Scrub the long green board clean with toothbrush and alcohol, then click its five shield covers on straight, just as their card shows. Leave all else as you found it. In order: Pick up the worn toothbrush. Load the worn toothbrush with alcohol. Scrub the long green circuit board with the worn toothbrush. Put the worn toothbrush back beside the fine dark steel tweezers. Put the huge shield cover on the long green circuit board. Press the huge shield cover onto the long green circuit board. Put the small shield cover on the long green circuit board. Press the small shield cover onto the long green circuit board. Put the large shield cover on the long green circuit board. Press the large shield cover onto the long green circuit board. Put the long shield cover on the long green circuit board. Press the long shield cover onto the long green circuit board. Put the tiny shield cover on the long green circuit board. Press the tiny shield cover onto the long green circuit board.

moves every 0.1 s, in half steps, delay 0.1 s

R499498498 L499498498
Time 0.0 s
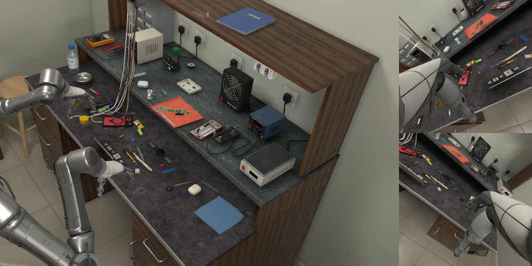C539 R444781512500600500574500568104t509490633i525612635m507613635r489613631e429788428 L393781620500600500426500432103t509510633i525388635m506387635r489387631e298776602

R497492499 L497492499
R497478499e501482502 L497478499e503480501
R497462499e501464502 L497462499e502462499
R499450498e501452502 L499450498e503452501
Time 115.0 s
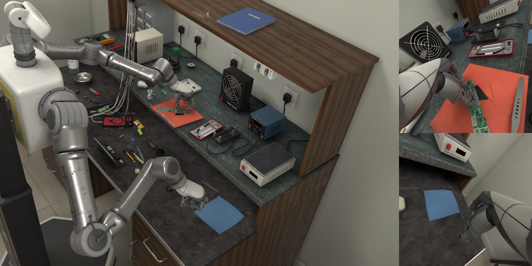C539 R519799507500600500599500490008t517533622i519568624m507547580r489544571e436770445 L508789647505599490400505502001t518462623i519437624m507452572r489455563e394735674

L497500499500490500500t499496498
L497500499500494500500t499496499
Lt499496499
Lt499495499
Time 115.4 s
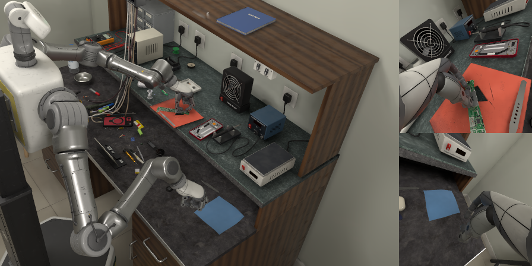C539 R519799507500600500599500490008t517533622i519568624m507547580r489544571e436770445 L508789647505599490400505496001t518462623i519437624m507452572r489455563e394737673

Lt499495498
Lt499495498
Lt499496498
Lt499496498
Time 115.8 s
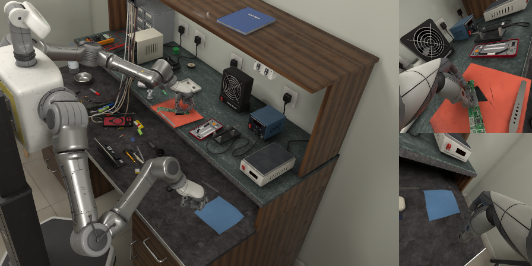C539 R519799507500600500599500490008t517533622i519568624m507547580r489544571e436770445 L508789647505599490400505496001t518462622i519437624m507452572r489455563e394737673

Lt500497499i501503499
Lt500499500i500501500
Lt500500501i500499500
Lt500501500
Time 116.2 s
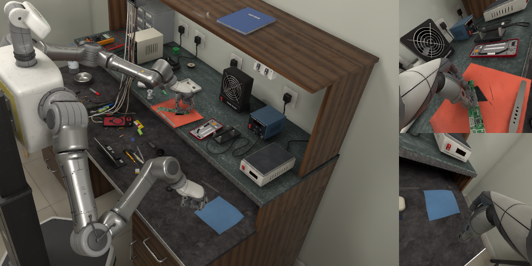C539 R519799507500600500599500490008t517533622i519568624m507547580r489544571e436770445 L508789647505599490400505496001t518462622i519437624m507452572r489455563e394737673

Lt500502500i500498500
hold
Lt499505500i499497500
L496498500t499506501i499497500
Lt499506501
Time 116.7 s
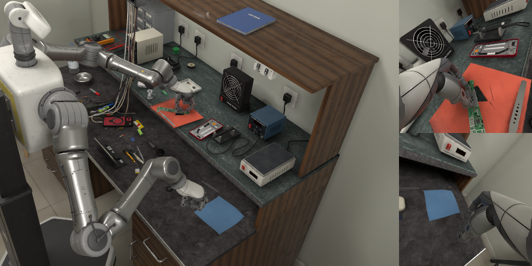C539 R519799507500600500599500490008t517533622i519568624m507547580r489544571e436770445 L508789647505599490400505496004t517464622i519435624m507452572r489455563e394737673

hold
hold
L498494501
L496490500501500502500
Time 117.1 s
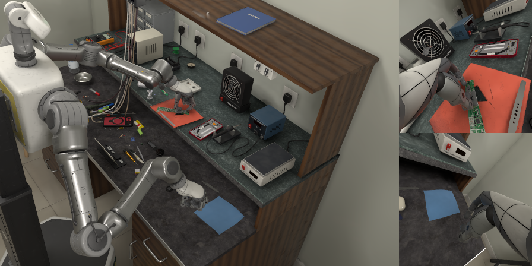C539 R519799507500600500599500490008t517533622i519568624m507547580r489544571e436770445 L508789647505599490400505496009t517468622i518432624m507452572r489455563e394737673

L489484501508500507500t500501500i500499500m500500501r500500501
L482484499514500516500t500498500m500501504r500501504e522464501
L484488499515500517500t500497500m500501506r500501505
L488494499510500513500m500500506r500501505
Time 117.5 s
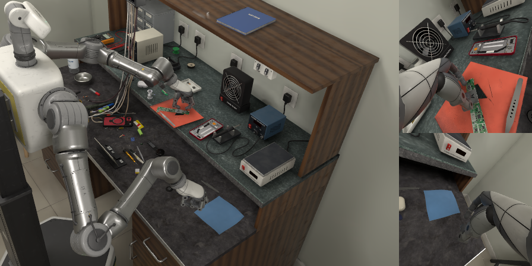C539 R519799507500600500599500490008t517533622i519568624m507547580r489544571e436770445 L506787647498600496400498496010t517468623i518432624m507453574r489455566e395733674

L491498500505500506500i500501499r500501504
Lm499500502
hold
Lm500500501
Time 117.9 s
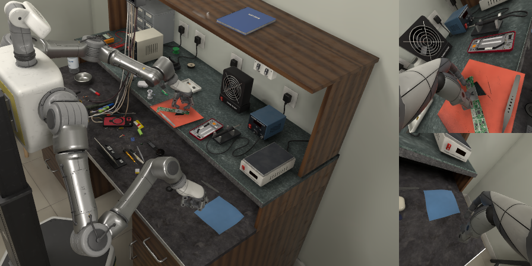C539 R519799507500600500599500490008t517533622i519568624m507547580r489544571e436770445 L504787647494600500400494496008t517467623i518432624m507453579r489457571e397730674

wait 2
L500502500
L500506500
L497508499
L497506499
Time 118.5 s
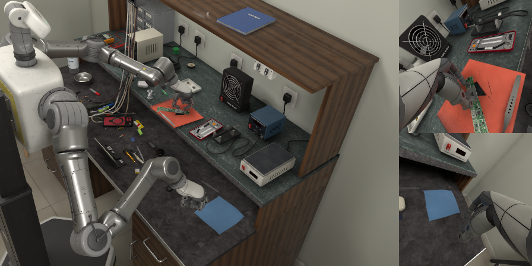C539 R519799507500600500599500490008t517533622i519568624m507547580r489544571e436770445 L505787647493600500400493496008t517467623i518432624m507453580r489457571e398730673

L497508499
L497508499
L496512500
L496514500i500499501
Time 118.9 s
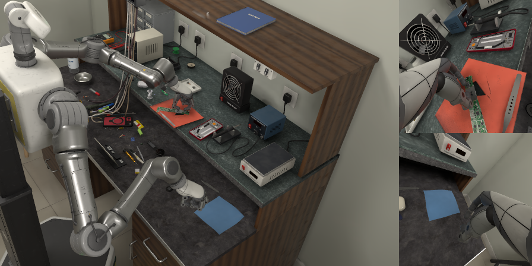C539 R519799507500600500599500490008t517533622i519568624m507547580r489544571e436770445 L505789647494600500400494496007t517467623i518433623m507453580r489457571e398731673

L496516500i499498502
L496516500
Li499497504
L493514499
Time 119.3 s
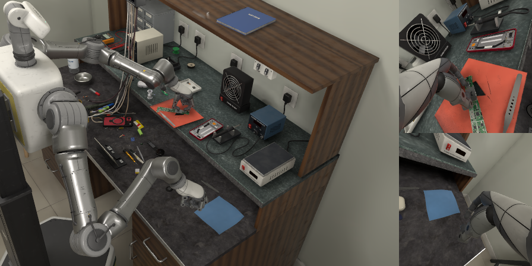C539 R519799507500600500599500490008t517533622i519568624m507547580r489544571e436770445 L505789647495600500400495496007t517467622i519434621m507453580r489457571e398732672

L493504499t500499500i499496505
L493494499i499495504
L496494500i499495504
hold
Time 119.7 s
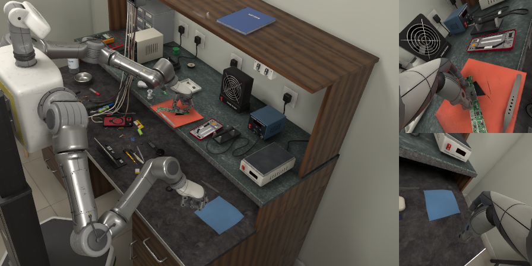C539 R519799507500600500599500490008t517533622i519568624m507547580r489544571e437770445 L505789647494600500400494496007t517466622i518433624m507453580r489457571e397732673

hold
L497482499t500502500i499494501
L494464496501504502500
L484448481507520501500i500499499
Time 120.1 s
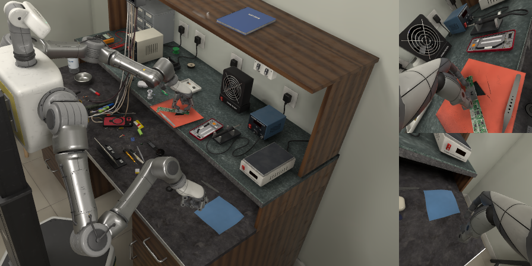C539 R519799507500600500599500490008t517533622i519568624m507547580r489544571e436770445 L505787647494600500400494496009t517467622i518429626m507453580r489457571e398731673

L469442461514540502500i500503498
L455454441519558502500e499452518
L448474429521570503500e502452514
L446486426524574504500i500501499e505462506
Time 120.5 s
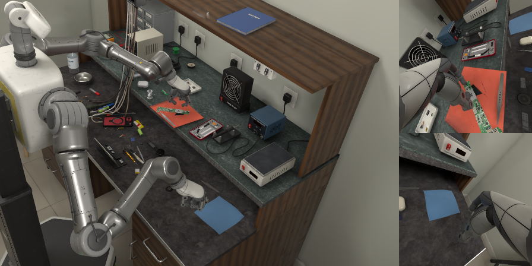C539 R519799507500600500599500490008t517533622i519568624m507547580r489544571e436770445 L500777640494599510403492521011t517468622i518429624m507453580r489457571e397723677

R498498501 L444488427524576504500e510462502
L439490431522576505500
L437498439520576506500
L432508452519576507500
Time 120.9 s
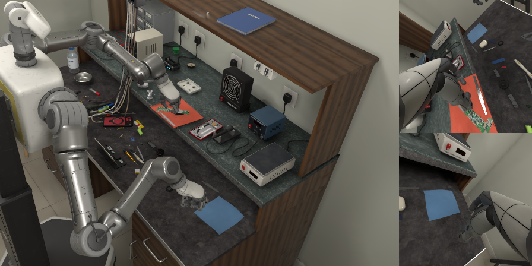C539 R519799507500600500599500490008t517533622i519568624m507547580r489544571e436770445 L489775626503596529427482566010t517468622i518430624m507453580r489457571e398715678

L424520465517578508500
L417532479514578507500
L415540488513578509500
L413544494513576509500
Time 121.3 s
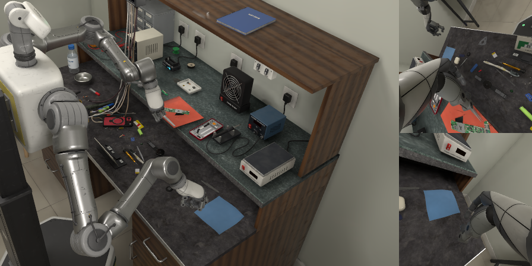C539 R519799507500600500599500490008t517533622i519568624m507547580r489544571e436770445 L475779618518591536473469591010t517468622i518430624m507453580r489457571e396710680

L414544496513578509500
L414544496511578510500
L417542497512578512500
L422538499510576513500
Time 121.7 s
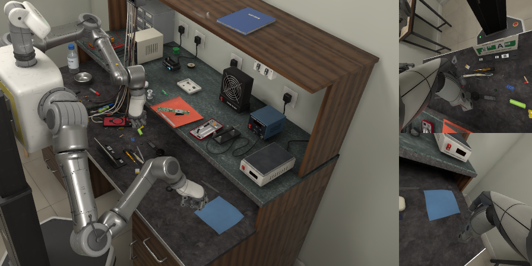C539 R519799507500600500599500490008t517533622i519568624m507547580r489544571e436770445 L458788617532590531526460588010t517468622i518430624m507453580r489457571e393709683

L432534501509576515500e517486490
L443530500507576519500e527484483
L453526502504576522500
L458520504502576523500
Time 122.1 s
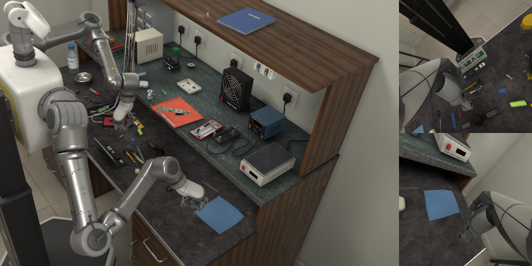C539 R519799507500600500599500490008t517533622i519568624m507547580r489544571e436770445 L444795616537591517572460557010t517468622i518430624m507453580r489457571e395706681

L460520503503576525500
L463518502503576525500
L464520503503576525500
L463520502503576525500
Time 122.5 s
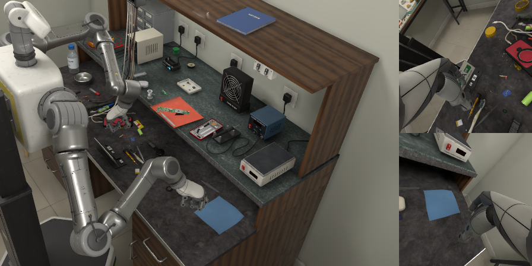C539 R519799507500600500599500490008t517533622i519568624m507547580r489544571e436770445 L436800616526597500596474509010t517468622i518430624m507453580r489457571e402706676

L463520502503574525500
L465520501503574525500e543504456
L467522500504576522500e543506454
L467530500504574522500e540514453
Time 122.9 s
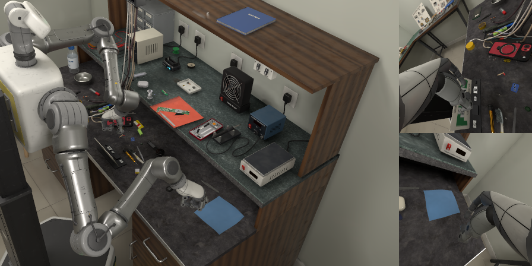C539 R519799507500600500599500490008t517533622i519568624m507547580r489544571e436770445 L428804616506599492590491457010t517468622i518430624m507453580r489457571e410707669

L469542499503566521500
L479558498502542514500
L488568499503518505500
L494556501
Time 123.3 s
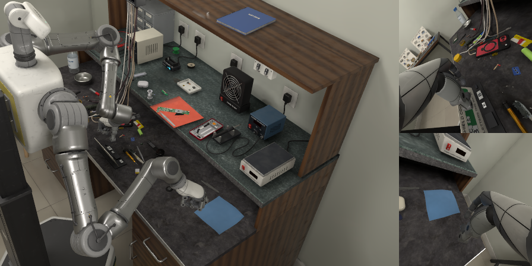C539 R519799507500600500599500490008t517533622i519568624m507547580r489544571e437770445 L422813616489599495563503422010t517468622i518430624m507453580r489457571e416712660

L496534500
L497514499
hold
hold
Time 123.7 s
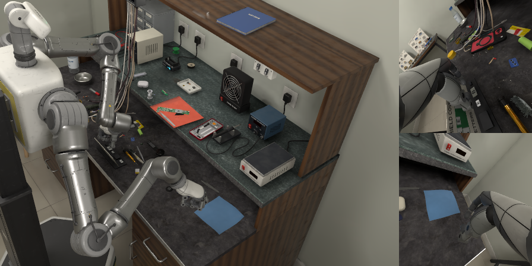C539 R519799507500600500599500490008t517533622i519568624m507547580r489544571e437770445 L421822616488599496561504421010t517468622i518430624m507453580r489457571e417719658

L498498501
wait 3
L498504501
L498510501
L497518499
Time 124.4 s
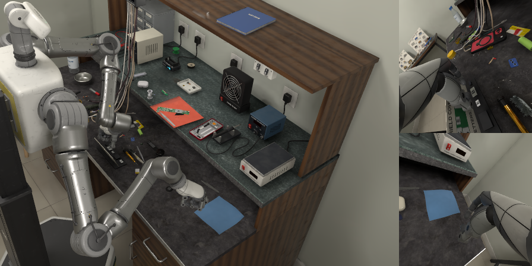C539 R519799507500600500599500490008t517533622i519568624m507547580r489544571e437770445 L421822616488599496562504421010t517468622i518430624m507453580r489457571e417719658

L498524501
L498526501
L496522500
L497514499
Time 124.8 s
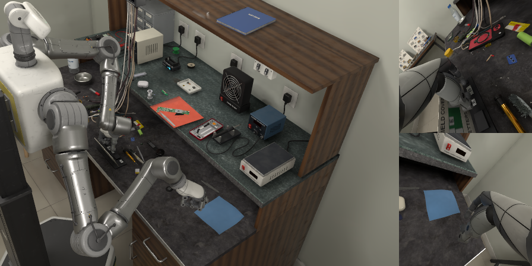C539 R519799507500600500599500490008t517533622i519568624m507547580r489544571e437770445 L421827616488599496561504421010t517468622i518430624m507453580r489457571e416723657

L498508501
hold
hold
L498500501500498500500t500501500
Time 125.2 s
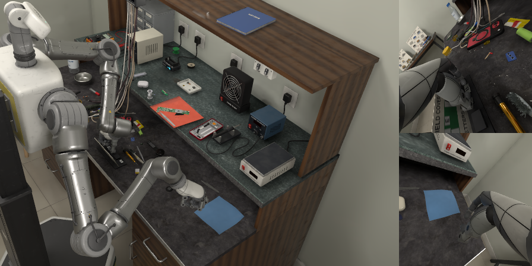C539 R519799507500600500599500490008t517533622i519568624m507547580r489544571e437770445 L421829616488599495561504421010t517468622i518430624m507453580r489457571e416724656

hold
hold
Lt500499500i500502500
Lt501496500i501505500
hold
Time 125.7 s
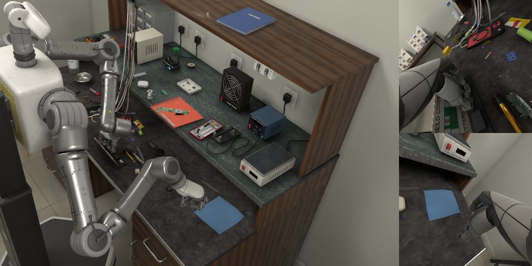C539 R519799507500600500599500490008t517533622i519568624m507547580r489544571e437770445 L421829616488599495562504422010t517468622i518431624m507453580r489457571e416724657

Lt500499500i500501499
Lt500496499i500504498m500500498r500500498
Lm500500496r500500497
Lr500500497
